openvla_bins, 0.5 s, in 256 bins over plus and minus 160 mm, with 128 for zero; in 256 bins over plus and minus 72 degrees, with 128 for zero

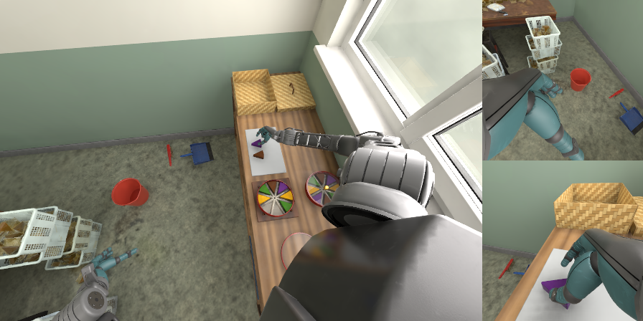R 103 -126 997, -59 41 70, -13 -90 42, 27, tips 15 17 125, 15 76 126, 6 43 74, -10 41 65. L -424 321 599, 23 -15 96, 96 -15 -25, 96, tips 15 12 123, 21 -106 124, 4 -106 125, -13 -107 122. Base. Camera 909, 0 -43 -90

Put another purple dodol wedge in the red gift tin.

127 140 141 128 128 128 73 128 128 128 128 128 128 128 128 128 128 128 128 128 128 128 128 128 128 255 128 128 128 128 128 128 128 128 128 128 128 128 128 128 128
